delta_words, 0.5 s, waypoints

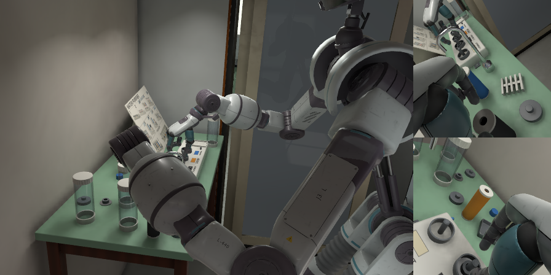R -84 563 1317, -4 100 0, -94 -4 -35, 19, tips 21 31 153, 23 85 155, 9 55 82. L -128 548 907, 0 100 0, -18 0 -98, 30, tips 24 -23 135, 24 -93 137, 9 -54 93. Base. Camera 663, 2 34 94, 100 -6 0

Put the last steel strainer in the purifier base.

R left 109 up 13 near 20 ccw 17 open 5t500497500i500503500m499500510 L right 0 open 1t499501500i500500500m500500499 B500500500
